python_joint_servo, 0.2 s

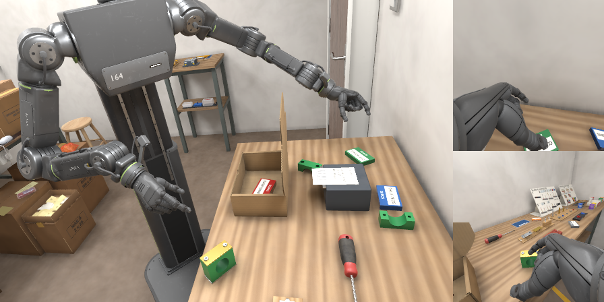R joints -6 26 -26 122 14 -48 68, 436 -68 152, 17 68 -71, 97 -25 0, 42, tips 13 2 104, 13 76 105, 5 37 62, -8 34 56, -17 33 50. L joints -28 60 10 96 11 -32 120, 453 552 144, 65 -22 -73, -32 -95 0, 46, tips 13 1 104, 13 -79 105, 5 -37 62, -8 -34 56, -18 -33 50. Torso joints 901. Base. Camera 990 -218 589, -77 40 -50, 54 83 -16
right.servo_j([-0.108, 0.456, -0.450, 2.130, 0.238, -0.839, 1.180])
right.gripper.move(0.042)
right.move_thumb(0.013, 0.002, 0.104)
right.move_index(0.013, 0.076, 0.105)
right.move_middle(0.005, 0.037, 0.062)
right.move_ring(-0.008, 0.034, 0.056)
right.move_little(-0.017, 0.033, 0.050)
left.servo_j([-0.497, 1.044, 0.167, 1.681, 0.188, -0.567, 2.097])
left.gripper.move(0.046)
left.move_thumb(0.013, 0.001, 0.104)
left.move_index(0.013, -0.079, 0.105)
left.move_middle(0.005, -0.037, 0.062)
left.move_ring(-0.008, -0.034, 0.056)
left.move_little(-0.018, -0.033, 0.050)
torso.move(0.901)
base.move(0.000, 0.000, 0.000)

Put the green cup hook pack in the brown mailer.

right.servo_j([-0.109, 0.456, -0.450, 2.127, 0.238, -0.836, 1.179])
right.move_index(0.013, 0.077, 0.105)
right.move_little(-0.017, 0.032, 0.050)
left.servo_j([-0.490, 1.039, 0.161, 1.677, 0.183, -0.565, 2.096])
left.move_middle(0.005, -0.037, 0.063)
left.move_little(-0.017, -0.033, 0.050)
torso.move(0.887)
